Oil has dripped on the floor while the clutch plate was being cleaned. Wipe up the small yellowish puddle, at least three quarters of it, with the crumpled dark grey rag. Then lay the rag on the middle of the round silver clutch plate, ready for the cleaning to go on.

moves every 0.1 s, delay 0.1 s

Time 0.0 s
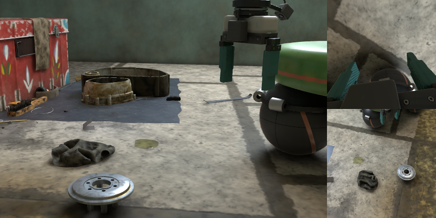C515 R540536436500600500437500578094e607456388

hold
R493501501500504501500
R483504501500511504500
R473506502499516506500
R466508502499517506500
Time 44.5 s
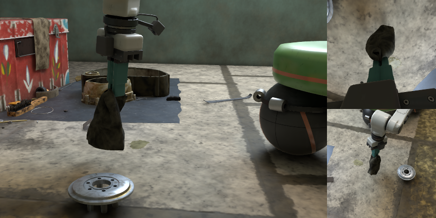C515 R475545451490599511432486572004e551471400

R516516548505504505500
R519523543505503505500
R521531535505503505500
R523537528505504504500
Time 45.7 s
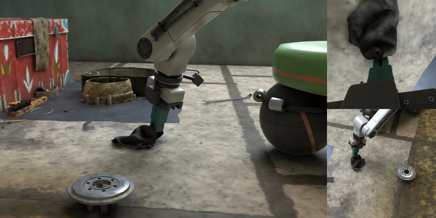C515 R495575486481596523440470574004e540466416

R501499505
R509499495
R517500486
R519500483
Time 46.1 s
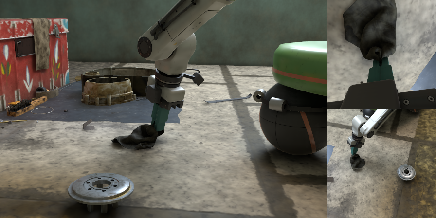C515 R497575487482596523440471575004e539465418

R518500484
R513500490
R505500500
R497500510
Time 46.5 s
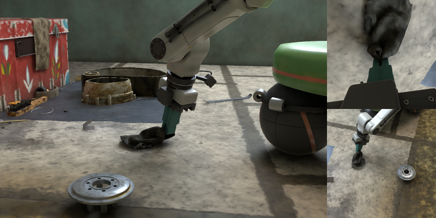C515 R503575481481596523440470575004e549469409

R490500518
R486499522
R489499521
R493499515
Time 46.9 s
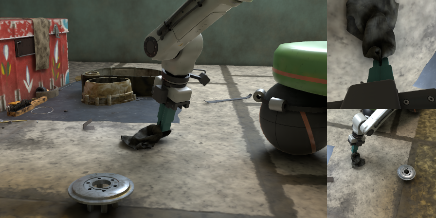C515 R499575489481596523440470574004e542466416

R501500505
R509500495
R517500486
R520499483
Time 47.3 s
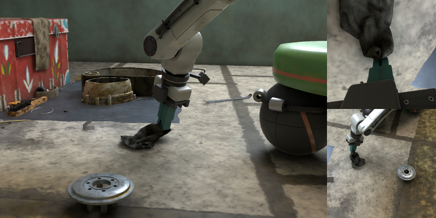C515 R501575490482596523440471575004e540465420

R518500484
R513500490
R505500500
R498500509
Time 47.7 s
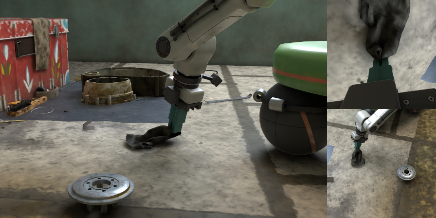C515 R507575484481596523440470575004e549469410

R490500518
R487500523
R488499521
R493499515
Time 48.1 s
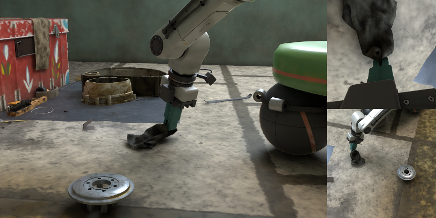C515 R503575492481596523440470575004e542466418

R502499504
R510499495
R517500486
R519500483
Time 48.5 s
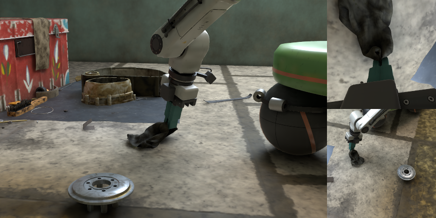C515 R505575493481596523440471575004e541465421

R518501484
R513500489
R505499500
R498500509
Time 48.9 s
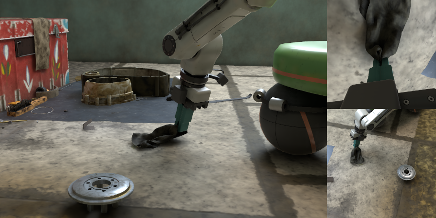C515 R512575487482596523440471575004e550469411

R491500518
R488500522
R488499521
R493499515
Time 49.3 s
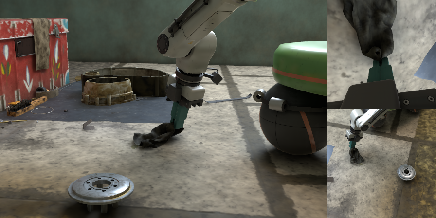C515 R508575494481596523440470575004e544466419

R502499504
R509500495
R517501486
R519500482
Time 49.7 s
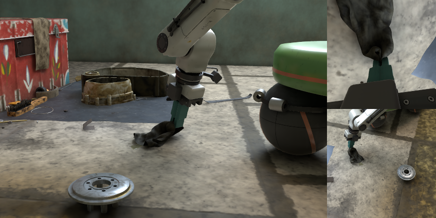C515 R509575495481596523440471575004e542464422

R518500484
R513499490
R506499500
R498500509
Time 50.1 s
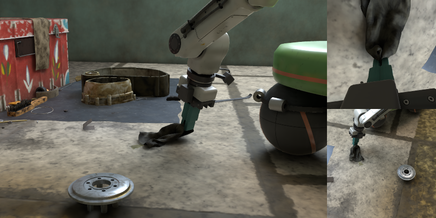C515 R516575489481596523440471575004e550469413

R490500518
R487500522
R489499520
R494499515
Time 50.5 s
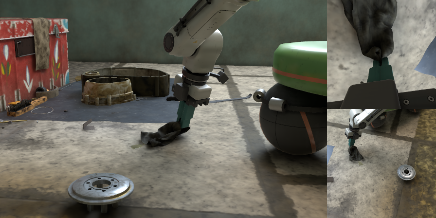C515 R512575497481596523440470575004e544466421

R502500504
R509500495
R517500486
R520500482
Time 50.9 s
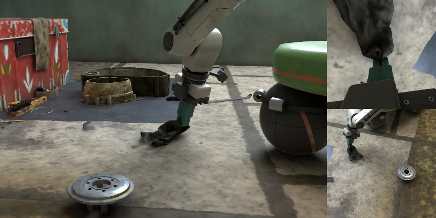C515 R514575498482596523440471575004e543464424

R518500483
R514500489
R506500499
R498500509
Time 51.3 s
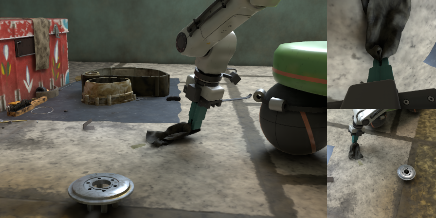C515 R521575492482596523440471575004e551469414

R490499519
R488500521
R491499515
hold
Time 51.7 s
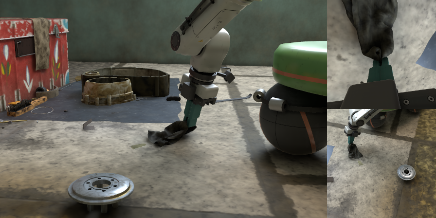C515 R517575499481596523440470575004e545466422

hold
hold
R493487493501498501500
R485473486501496503500
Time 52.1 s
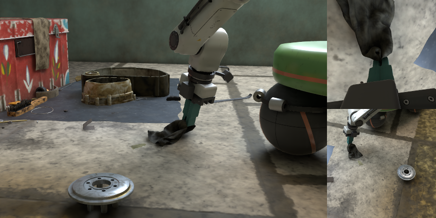C515 R516575499481596523440470574004e544465424

R480463481501495504500
R477459478501495504500
R473462474501495504500
R470471471502494504500
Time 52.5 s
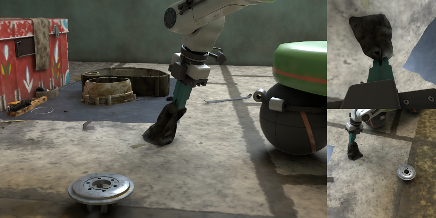C515 R508559491475594523437466570004e553470408

R467494470502494505500
R466516470501495505500
R469532473501495504500
R471538476502495504500
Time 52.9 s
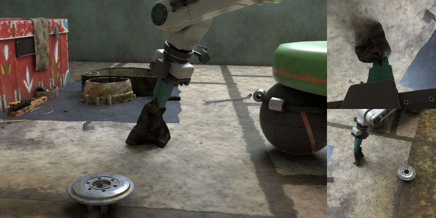C515 R494560479468592523434461564004e558472402

R473540477
R474537477
R476530478
R479521479
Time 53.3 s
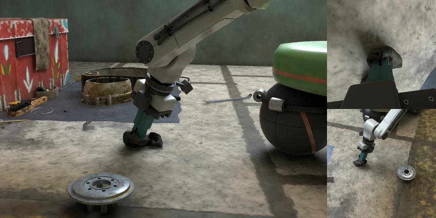C515 R483576469465591523433458561004e548470406

R489511482
R499503486
R504501487
R503500489
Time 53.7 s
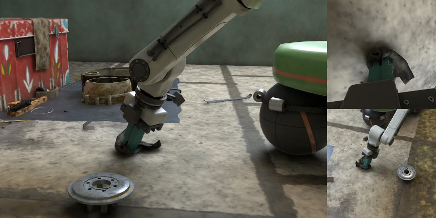C515 R479580462465591524433458561004e542468406

R498500495
R492499502
R486499509
R483500512
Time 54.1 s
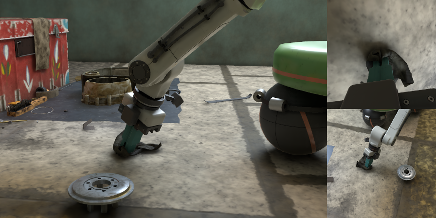C515 R478580461465591523433458561004e543469405

R484500511
R488500506
R495500499
R501499491
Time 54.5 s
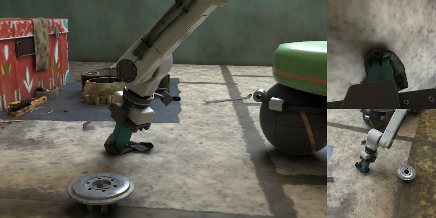C515 R472580465465591523433458561004e532464411

R508500483
R510500480
R509500482
R505499486
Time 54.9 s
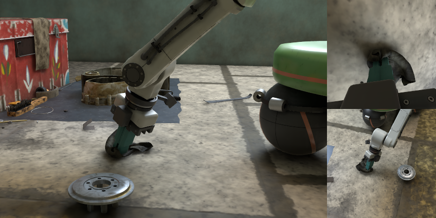C515 R475580458465591523433458561004e539467405

R498499494
R492500502
R485500509
R483500512
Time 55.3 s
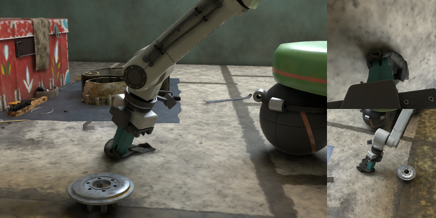C515 R473580457465591523433458561004e541468404

R484500511
R489500506
R496500498
R502500490
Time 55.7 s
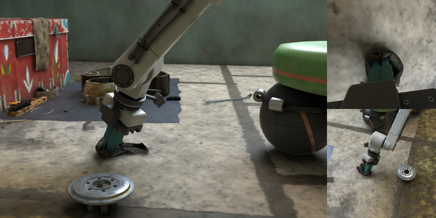C515 R467580460465591523433458561004e529463410

R507500483
R510499480
R509499481
R505500486
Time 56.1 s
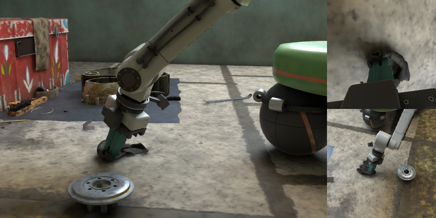C515 R470580453465591523433458561004e537467404

R498500494
R492500502
R486500508
R484500512
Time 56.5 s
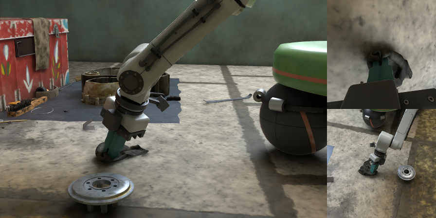C515 R469580451465591523433458561004e539468402

R484499511
R488499506
R495500497
R502500489
